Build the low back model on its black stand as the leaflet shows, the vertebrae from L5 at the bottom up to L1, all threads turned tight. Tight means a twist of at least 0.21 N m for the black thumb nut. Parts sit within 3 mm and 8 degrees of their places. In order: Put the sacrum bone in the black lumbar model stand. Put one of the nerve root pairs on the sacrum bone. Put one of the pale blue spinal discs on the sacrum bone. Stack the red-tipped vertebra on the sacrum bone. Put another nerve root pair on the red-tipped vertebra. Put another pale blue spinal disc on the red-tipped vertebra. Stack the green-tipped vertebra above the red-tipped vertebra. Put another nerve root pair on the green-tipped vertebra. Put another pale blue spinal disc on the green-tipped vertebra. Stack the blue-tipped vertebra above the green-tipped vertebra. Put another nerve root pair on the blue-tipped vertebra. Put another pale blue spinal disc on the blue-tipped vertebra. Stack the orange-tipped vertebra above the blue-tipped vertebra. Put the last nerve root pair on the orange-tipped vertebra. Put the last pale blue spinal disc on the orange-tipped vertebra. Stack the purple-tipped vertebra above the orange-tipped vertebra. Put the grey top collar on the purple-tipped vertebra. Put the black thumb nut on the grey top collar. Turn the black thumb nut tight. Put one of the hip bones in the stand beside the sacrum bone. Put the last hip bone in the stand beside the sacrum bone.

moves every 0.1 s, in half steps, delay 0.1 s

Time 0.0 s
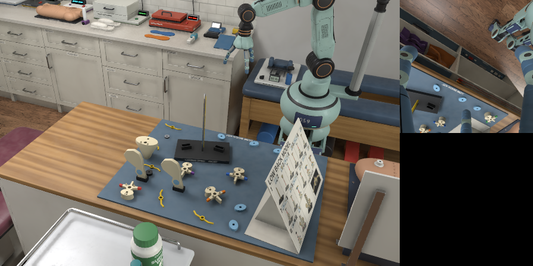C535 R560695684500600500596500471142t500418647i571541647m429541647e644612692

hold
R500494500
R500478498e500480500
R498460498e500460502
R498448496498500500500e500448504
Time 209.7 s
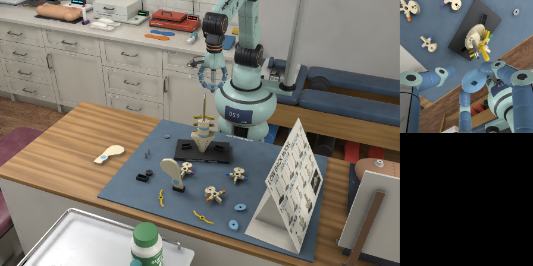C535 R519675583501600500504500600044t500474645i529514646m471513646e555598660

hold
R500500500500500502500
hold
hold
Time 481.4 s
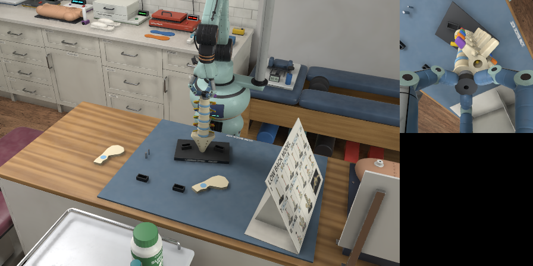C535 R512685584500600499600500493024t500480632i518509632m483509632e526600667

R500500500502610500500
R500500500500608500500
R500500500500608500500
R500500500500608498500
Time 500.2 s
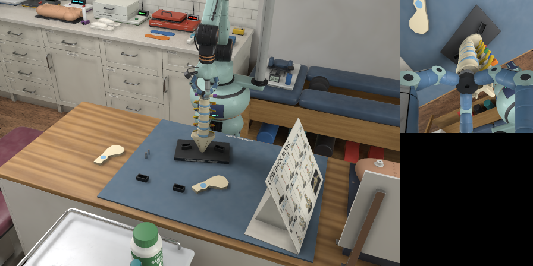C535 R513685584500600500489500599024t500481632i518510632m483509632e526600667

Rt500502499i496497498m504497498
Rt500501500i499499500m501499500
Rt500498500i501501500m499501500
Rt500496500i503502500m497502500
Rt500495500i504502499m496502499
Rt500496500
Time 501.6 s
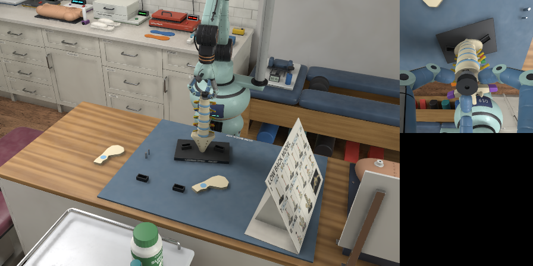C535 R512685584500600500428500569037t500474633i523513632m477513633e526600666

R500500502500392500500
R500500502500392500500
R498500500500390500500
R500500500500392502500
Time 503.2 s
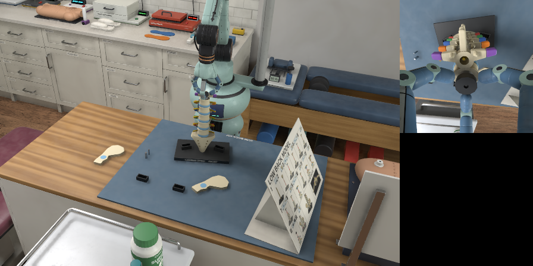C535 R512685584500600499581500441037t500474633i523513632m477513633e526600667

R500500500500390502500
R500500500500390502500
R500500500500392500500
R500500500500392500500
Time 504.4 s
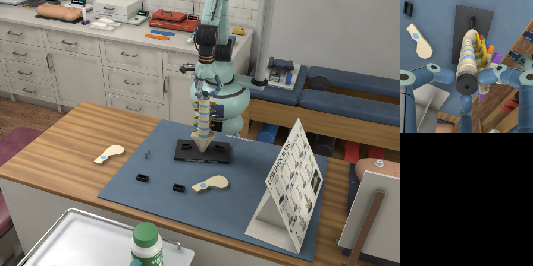C535 R512685584500600499542501591036t500474633i522513632m478513633e526600667

Rt500501500i499499500m502499500
Rt500499499i499499499m502499499
Rt500506497i491495495m509495495
Rt500511494i485491491m515491490
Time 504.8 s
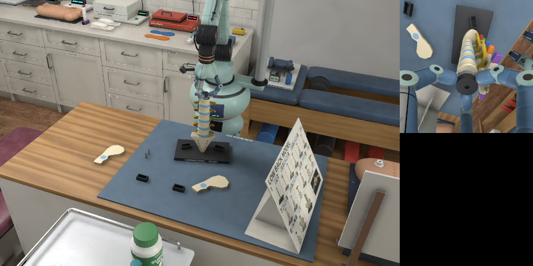C535 R512685584500600499543501590028t500478632i519511632m481511633e526600667

Rt500512493i482490488m518490487
Rt500510494i484491489m516491489
hold
Rm517491488
hold
Ri484490488
hold
R500498500500516500500
R498498500500558500500
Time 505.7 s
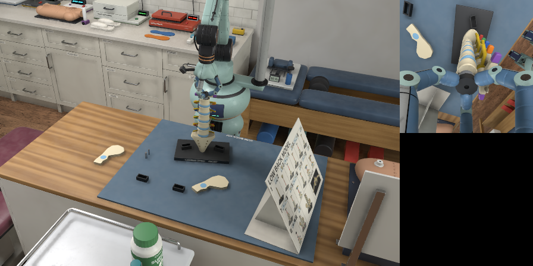C535 R512686584500600499544501590024t500481631i518510632m483510632e526600667

R498498500500594500500
R498498500500606498500
R498498500500610498500
R498500500502608498500
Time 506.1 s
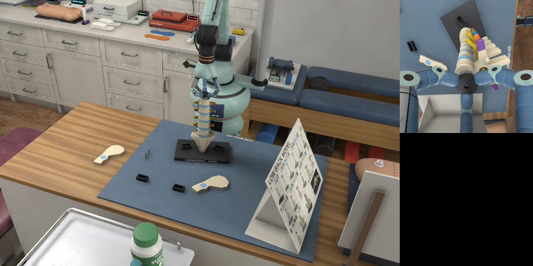C535 R512686584500600499591500542024t500481631i518510632m483510632e526600667

R498500502502610498500
R498500502500610500500i482492488m516490488
R498500502500610500500
R498498502500608498500
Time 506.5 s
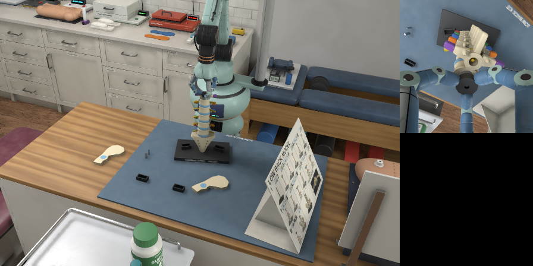C535 R512686584500600499593500463024t500481631i518510632m483510632e526600667

R498498502500610498500
R498500502500608498500
R500500502500610498500
R500500502500608498500
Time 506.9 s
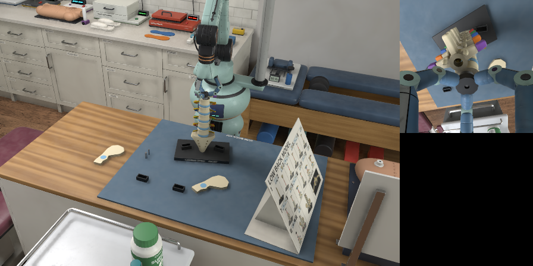C535 R512686584500600499536499407024t500481631i518510632m484510632e526600667

R500500502500608500500
R500500502500610500500t500507496i485494491m512491491
R500500502500610498500m511491492
R502500502500610498500t500508495i484494490m513490490
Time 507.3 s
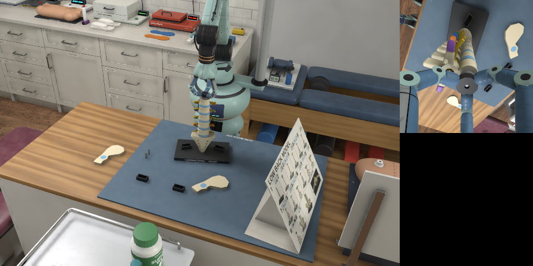C535 R512686584500600499457499410024t500481631i518510632m484510632e526600667

R502500502500608498500t500509494i482493488m514489489
R502500502500610498500t500510494i481493487m515489488
R502498500500610500500
R502498500500610500500m514488488
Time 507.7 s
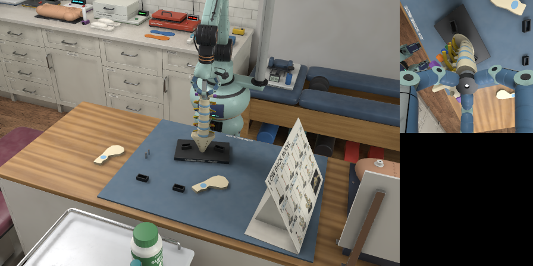C535 R512686584500600500405500470024t500481631i519510632m484511632e526600667

R502500500500608500500
R500500500500610498500
R500500498500610498500
R500500498500612500500
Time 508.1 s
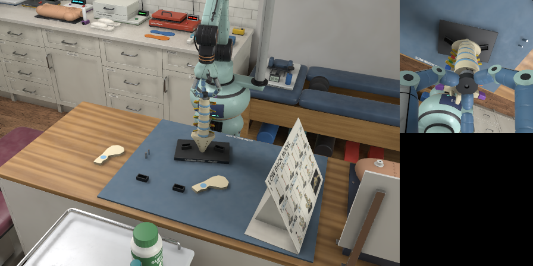C535 R512686584501600500413501548024t500481631i519509632m484511632e526600667

R500500498500598500500
R500500498500572500500
R498498498500548500500
R498500500500540500500i479496487m513486488
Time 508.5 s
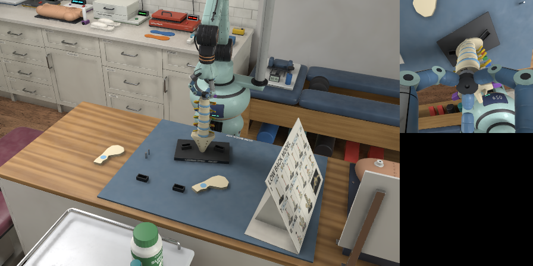C535 R513686584500600499457501591024t500481631i519508632m485512632e526600667

R498500500500538500500
R498500500502538500500
R500500500500490500500m512485488
hold
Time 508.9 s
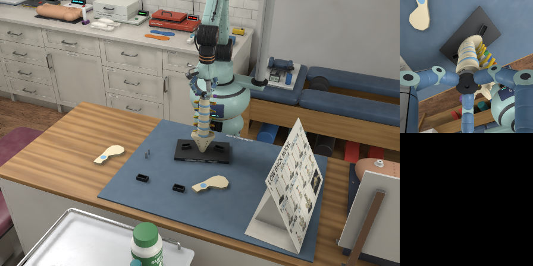C535 R513686584500600499480501598024t500481631i519509632m484512632e526600667

R500500500
hold
R502500500500502500500
Rt500507496i488496493m510491493
Rt500502499i497499499m503498499
Rt500498500i501501500m499501500
Rt500496500i503502500m497502500
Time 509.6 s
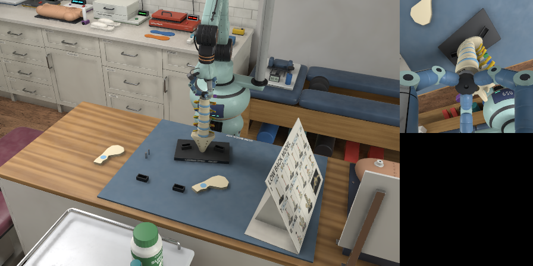C535 R512686584500600499469501595024t500480632i518510632m483510632e526600667

Rt500494500i504503500m495502500
Ri504503500m495502500
hold
Ri501501500
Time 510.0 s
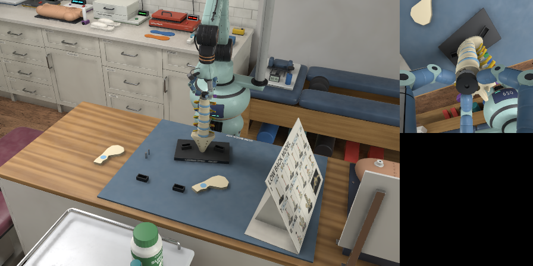C535 R513686584500600499470501595035t500475632i522512632m479512632e526600667

R498500500500488500500t500500501
R498500500500448500500t500500501
R500500500500412502500
R500500500500396502500
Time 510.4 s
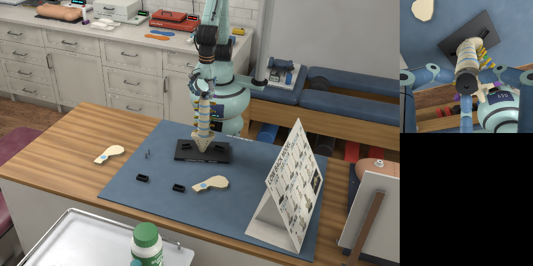C535 R512686584500600499454501589037t500474633i523513632m477513632e526600667

R500500500500394502500
R500500500500396500500
R500500500500394500500
R498500500500394502500
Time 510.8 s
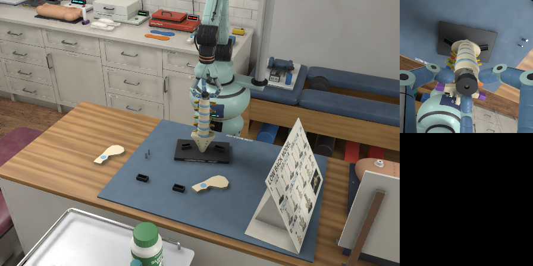C535 R513686584500600499405500531037t500474633i523513632m477513632e526600667

R500500500500396502500
R500500500500394500500
R500500500500396500500
R500500500500396502500
